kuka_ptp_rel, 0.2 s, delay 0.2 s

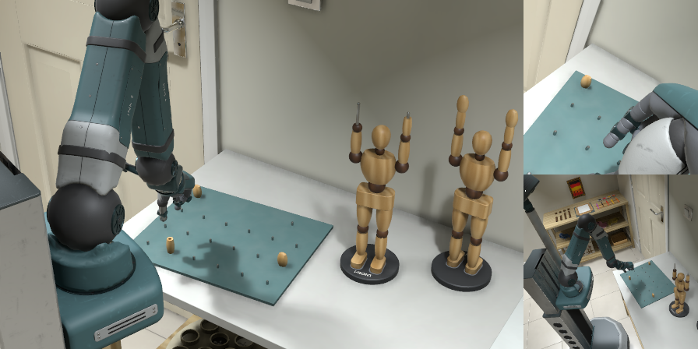R joints -38 35 139 -33 25, 379 288 122, -9 26 -96, 95 32 0, 19, tips 15 23 124, 15 71 126, 7 43 74. Torso joints 626. Camera -395 -1052 1194, 51 67 -54, 80 -60 0

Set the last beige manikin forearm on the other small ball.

PTP_REL {A1 -0.08, A2 2.35, A3 -0.86, A4 -1.76, A5 0.05}
